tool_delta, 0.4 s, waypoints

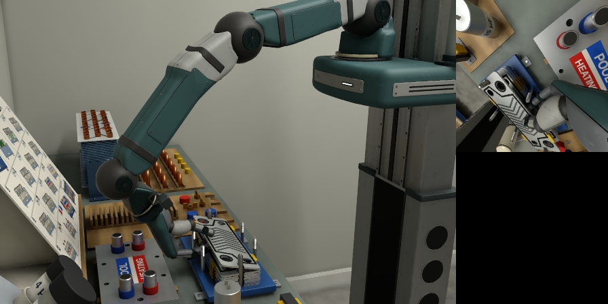R -43 457 936, 85 22 48, -21 98 -7, 9, tips 14 36 125, 21 60 126, 4 59 125. Base. Camera 526, 0 28 96, 100 0 0

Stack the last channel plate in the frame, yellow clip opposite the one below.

R497513487493502500501t500499500i500500500m500502501 B500500500
